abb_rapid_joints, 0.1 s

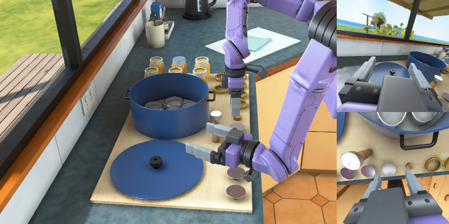R joints 110 28 66 118 -56 -83 109, 383 -48 105, 0 -1 -100, 0 -100 1, 68. L joints 147 30 -23 131 -94 93 -26, 496 289 210, 86 -50 0, -50 -86 0, 94. Torso joints 830. Base. Camera 481 1163 817, 9 -85 -51, -100 -7 -6
T_ROB_R: MoveAbsJ [109.8,28.0,66.3,118.2,-56.5,-83.3,109.0], vmax, fine, tool0;
T_ROB_R: g_MoveTo 67.7;
T_ROB_L: MoveAbsJ [146.8,30.2,-22.5,130.9,-94.5,92.9,-25.9], vmax, fine, tool0;
T_ROB_L: g_MoveTo 94.0;
Set_torso [829.6];
Set_base [0.0,0.0,0.0];

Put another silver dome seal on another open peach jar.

T_ROB_R: MoveAbsJ [105.8,24.3,64.8,117.0,-62.1,-79.5,110.9], vmax, fine, tool0;
T_ROB_L: MoveAbsJ [146.8,30.3,-22.5,130.9,-94.5,92.9,-26.0], vmax, fine, tool0;
